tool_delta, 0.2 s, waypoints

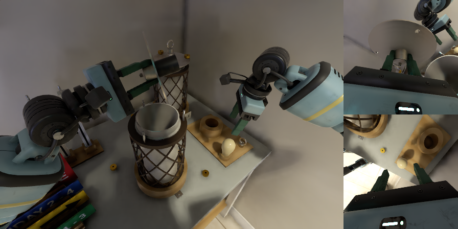R 205 378 393, -16 99 6, 18 -3 98, 68. L -51 177 347, 76 -10 65, 30 93 -20, 33. Base. Head -12 41. Camera 1357, 0 66 75, 100 0 0

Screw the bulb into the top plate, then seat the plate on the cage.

R492503521503489485500 L501500500500500500490 B500500500
